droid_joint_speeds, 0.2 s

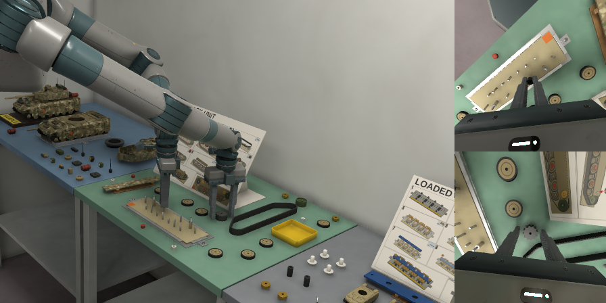R joints 62 5 -97 47 -106 65 -52, 676 -40 819, 0 0 -100, 98 17 0, 56. L joints 63 15 -107 93 -119 69 -92, 490 10 844, 0 0 -100, 0 100 0, 15. Torso joints 924. Base. Camera 233 -1655 1658, 25 90 -35, 97 -23 8

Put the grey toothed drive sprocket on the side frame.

[0.00, -0.01, 0.01, -0.03, 0.01, 0.00, -0.03, 0.87, 0.00, 0.00, 0.00, 0.00, 0.00, 0.00, 0.00, 1.00, 0.000, 0.000, 0.000, 0.00]
